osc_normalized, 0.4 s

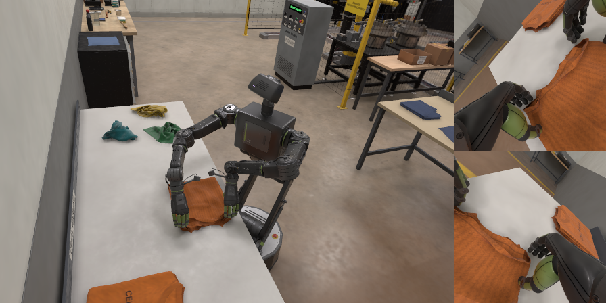R 632 -55 872, -3 -4 -100, 58 82 -6, 55, tips 15 12 125, 21 81 126, 4 82 125, -12 82 122, -27 84 109. L 450 71 868, -5 -4 -100, -80 -60 7, 54, tips 15 -12 125, 21 -81 126, 4 -81 125, -13 -82 121, -27 -84 109. Base. Camera 1386 632 2001, -69 -44 -58, -58 81 8

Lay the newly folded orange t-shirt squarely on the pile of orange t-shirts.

[0.001, 0.000, -0.192, -0.004, 0.005, 0.001, -0.12, 0.000, 0.000, 0.000, 0.000, 0.000, 0.000, 0.000, 0.000, 0.000, 0.000, 0.000, 0.000, 0.000, 0.000, 0.000, 0.000, -0.005, -0.185, -0.009, 0.007, 0.001, -0.11, 0.000, 0.000, 0.000, 0.000, 0.000, 0.000, 0.000, 0.000, 0.000, 0.000, 0.000, 0.000, 0.000, 0.000, 0.000, 0.000, 0.000, 0.000]
